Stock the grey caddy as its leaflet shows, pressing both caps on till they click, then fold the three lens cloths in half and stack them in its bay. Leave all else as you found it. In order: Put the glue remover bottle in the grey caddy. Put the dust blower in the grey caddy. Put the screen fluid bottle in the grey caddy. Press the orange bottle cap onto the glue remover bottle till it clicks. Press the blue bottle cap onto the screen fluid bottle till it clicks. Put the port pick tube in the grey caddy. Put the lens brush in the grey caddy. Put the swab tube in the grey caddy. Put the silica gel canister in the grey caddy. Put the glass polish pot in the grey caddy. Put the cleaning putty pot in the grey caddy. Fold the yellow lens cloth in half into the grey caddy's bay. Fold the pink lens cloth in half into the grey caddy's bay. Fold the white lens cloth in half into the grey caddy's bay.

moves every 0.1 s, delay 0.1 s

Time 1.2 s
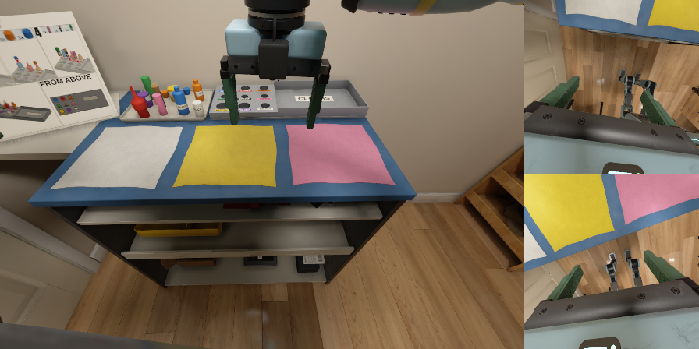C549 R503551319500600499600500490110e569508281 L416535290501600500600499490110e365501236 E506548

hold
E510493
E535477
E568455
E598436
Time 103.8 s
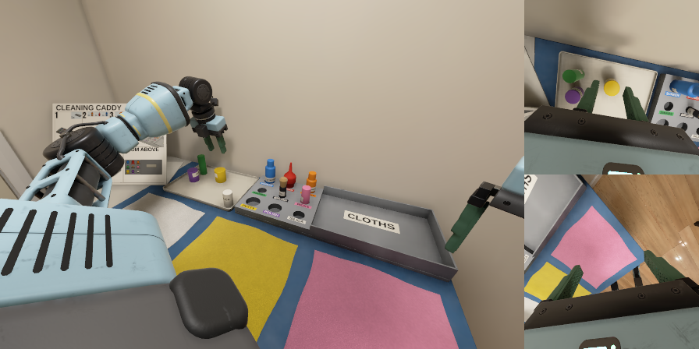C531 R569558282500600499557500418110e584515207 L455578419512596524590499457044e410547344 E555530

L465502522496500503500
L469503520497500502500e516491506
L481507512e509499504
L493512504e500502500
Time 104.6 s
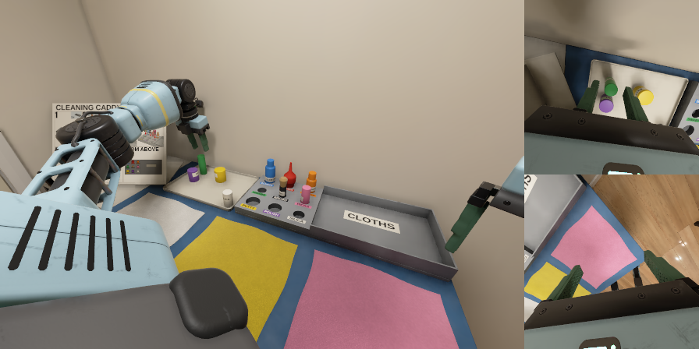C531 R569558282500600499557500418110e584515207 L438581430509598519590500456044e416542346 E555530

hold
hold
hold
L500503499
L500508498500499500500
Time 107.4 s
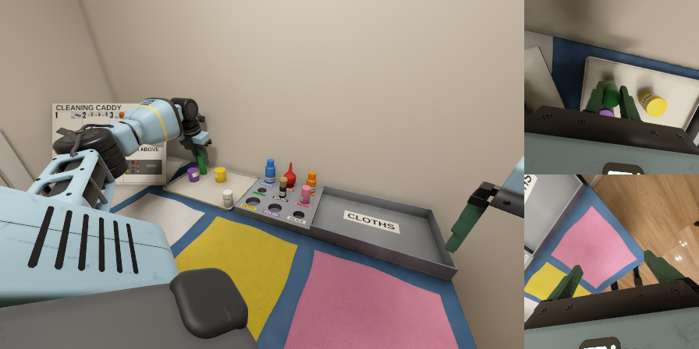C531 R569558282500600499557500418110e584515207 L438594429509598519590500457027e412547345 E555530

L500486500
L500475500
L501468499
L508468494
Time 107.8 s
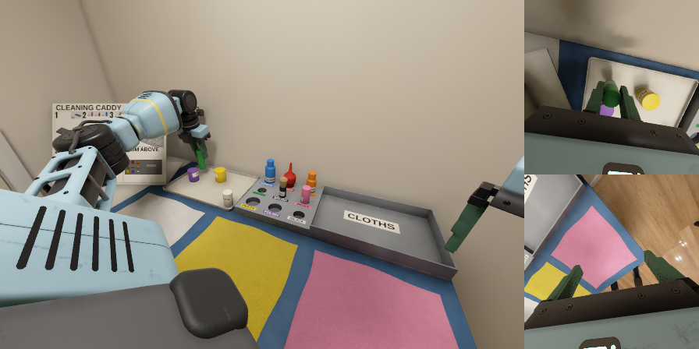C531 R569558282500600499557500418110e584515207 L438587429509598519590500457027e413546345 E555530

L516474488
L525485483
L531496480
L533502478
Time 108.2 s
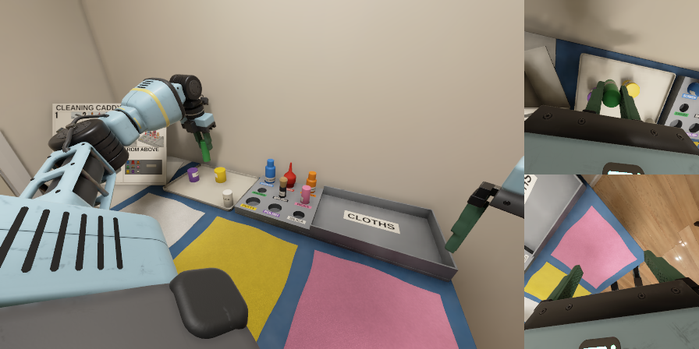C531 R569558282500600499557500418110e584515208 L447577423509598519590500457027e413544345 E555530

L533502478
L532501478
L533501477
L533501478
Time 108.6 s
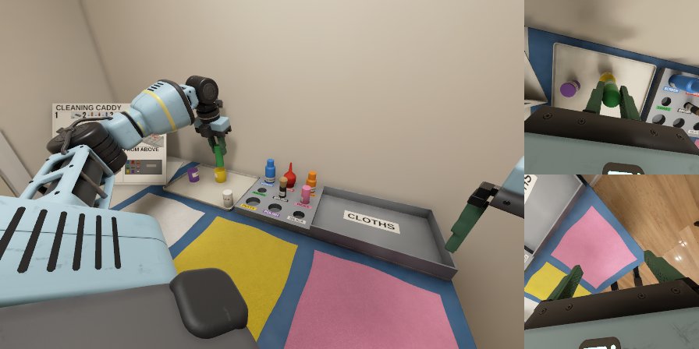C531 R569558282500600499557499418110e584515207 L461578413509598519590500457027e412545344 E555530

L533502478
L533502478499500500500
L533501478
L533501478
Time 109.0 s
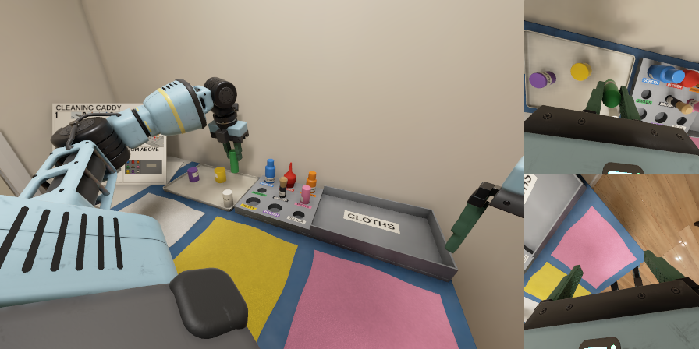C531 R569558282500600499557499418110e584515207 L474579405509598519590500457027e414543345 E555530

L532502478e513493505
L533501478
L532503479
L526509482
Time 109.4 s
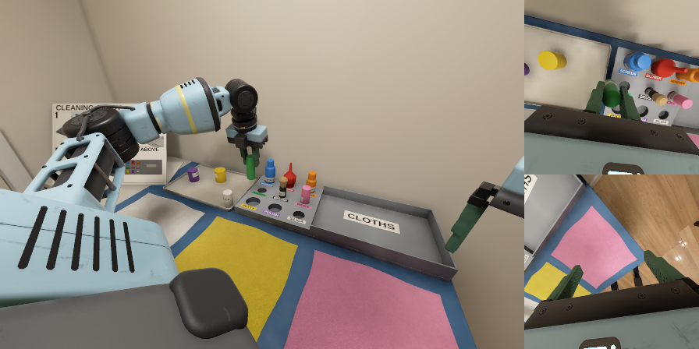C531 R569558282500600499557499418110e584515207 L491579394508598519590500457027e419539347 E555530

L519516487
L511517493
L503513498
L500507500
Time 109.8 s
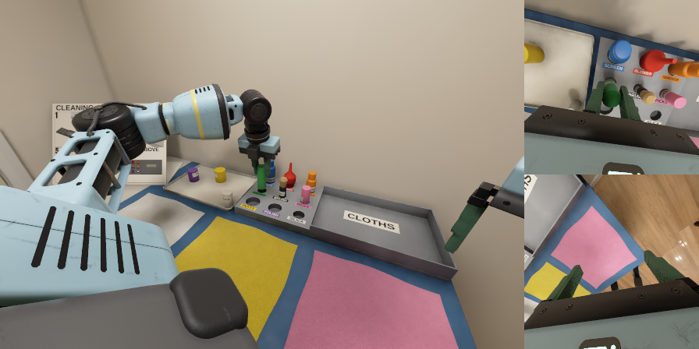C531 R569558282500600499557500418110e584515207 L498585390509598519590500457027e423537348 E555530

hold
hold
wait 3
L500500501
L500501501499501500500
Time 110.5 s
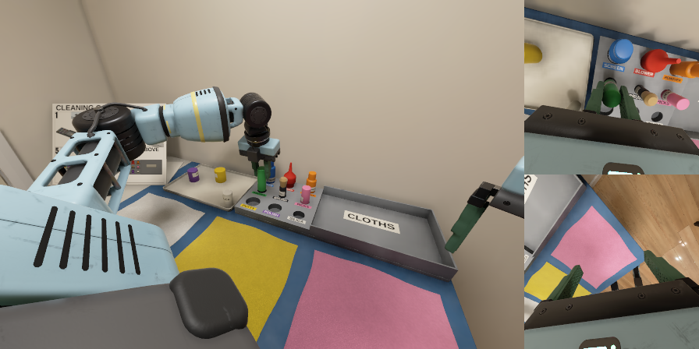C531 R569558282500600499557500418110e584515207 L498586390509598519590500457027e423537348 E555530

L501502500
L501503500500500500500
hold
L500502500
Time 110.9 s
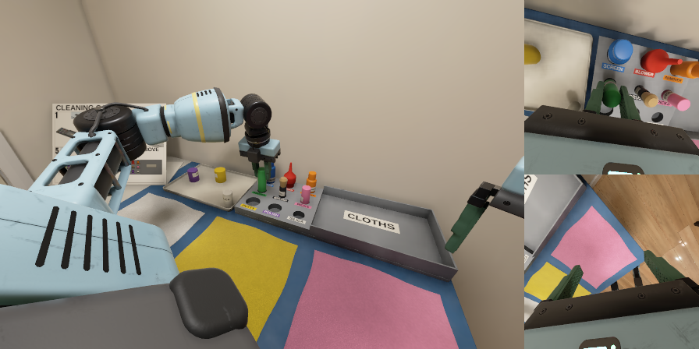C531 R569558282500600499557500418110e584515207 L498587390509598518590500457027e423537348 E555530

L500503500
L500503500
L500503500
L500504500
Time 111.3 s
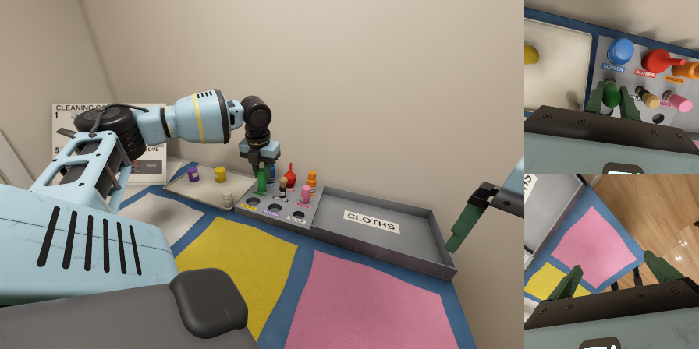C531 R569558282500600499557500418110e584515207 L498588390509598518590500457027e423537348 E555530

L500505500
L500505500
L500505500
L500504500
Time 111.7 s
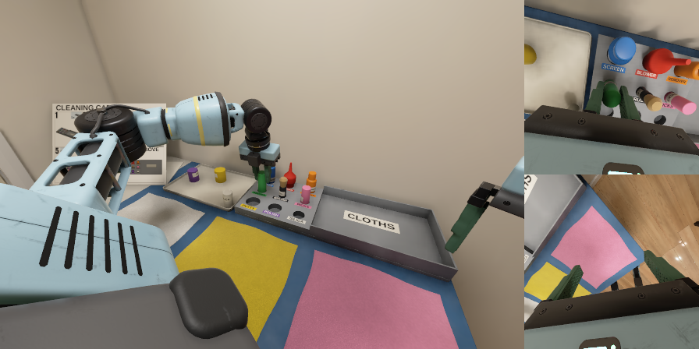C531 R569558282500600499557500418110e584515207 L498590390509598518590500457027e423538348 E555530

L499503500
L499503500
L500503500
hold
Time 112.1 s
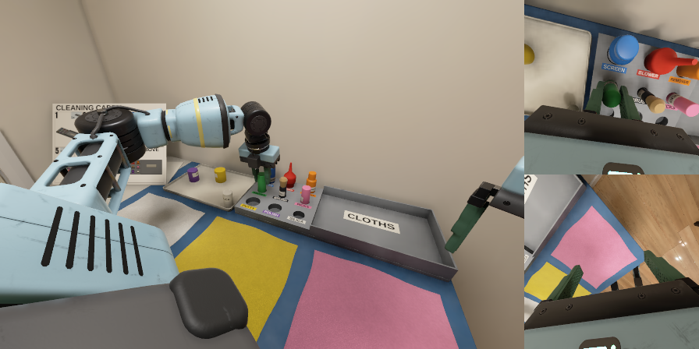C531 R569558282500600499557500418110e584515207 L498592390509598518590500457027e423538348 E555530

L500501500
L500502500
L500503500
L500500500
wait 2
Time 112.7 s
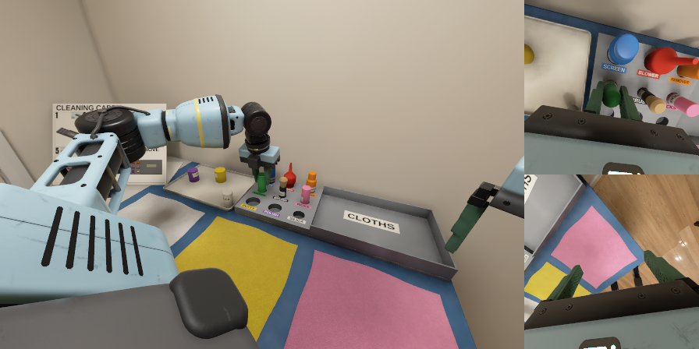C531 R569558282500600499557500418110e584515207 L498592390509598519590500457027e423538348 E555530

hold
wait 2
L500500500500500500517
hold
hold
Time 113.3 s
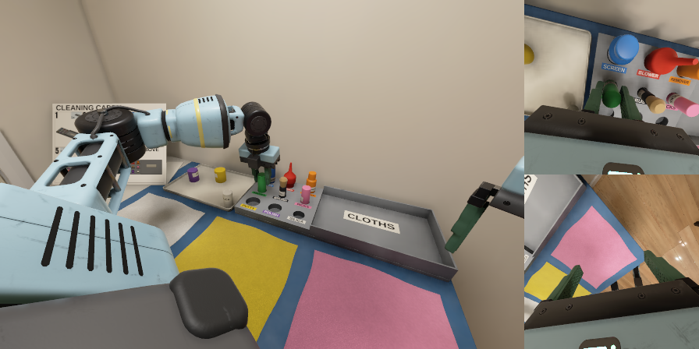C531 R569558282500600499557500418110e584515207 L498592390509598518590500457037e423538348 E555530

hold
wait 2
L500495500
L500488500
L497478499
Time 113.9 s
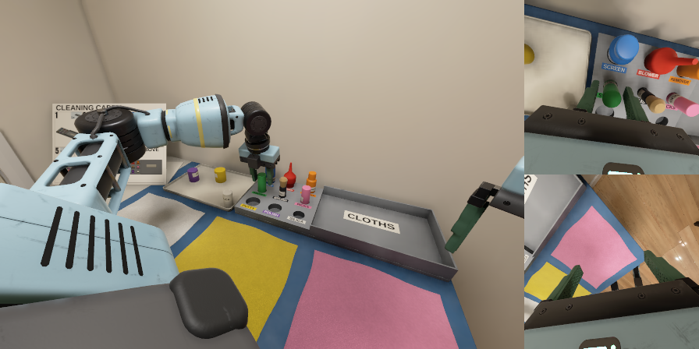C531 R569558282500600499557500418110e584515207 L498591390509598518590500457044e423538348 E555530

L493472497
L482479492
L471490488
L466497486
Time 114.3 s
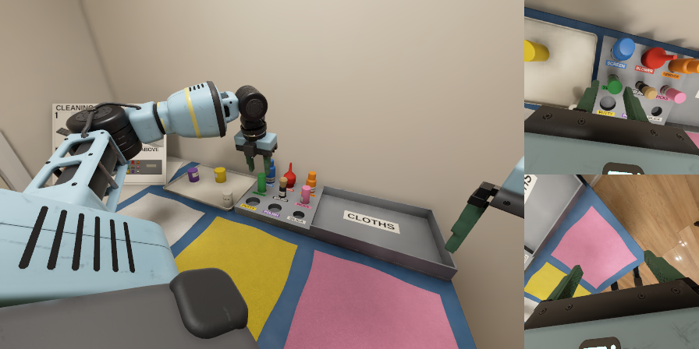C531 R569558282500600499557500418110e584515208 L494582388509598518590500457044e420538347 E555530

L466499486
L466500486501500501500
L467502486
L475511489
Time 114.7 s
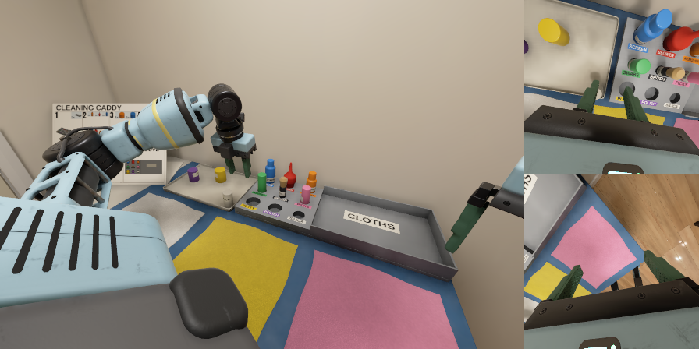C531 R569558282500600499557500418110e584515207 L481581383509598518590500457044e407551342 E555530

L483521493
L492520497
L498514499
L500507500
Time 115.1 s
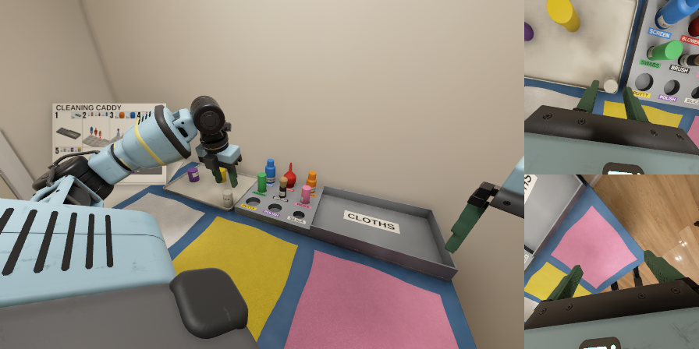C531 R569558282500600499557500418110e584515207 L471587378509598519590500457044e402562338 E555530

hold
hold
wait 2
L501503500
L501507500500499499500
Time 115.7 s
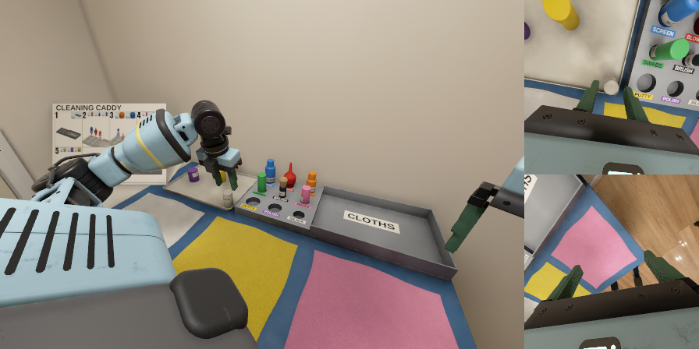C531 R569558282500600499557500418110e584515207 L471589378508598519590501457044e401562338 E555530

L501512501
L500516501e496501497
L500518500
L501517500
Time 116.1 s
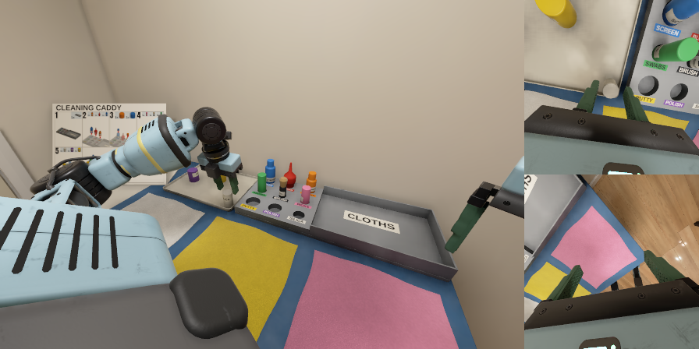C531 R569558282500600499557500418110e584515207 L471594379509598519591500458044e400563337 E555530

L501513500
L500508500
L500504500
hold
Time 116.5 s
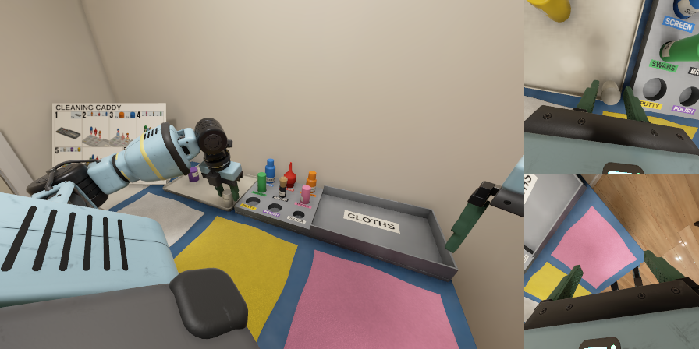C531 R569558282500600499557500418110e584515207 L471599378509598519591500458044e399564336 E555530

L500500500
hold
L500500500500500500496
hold
L500500500500500500496
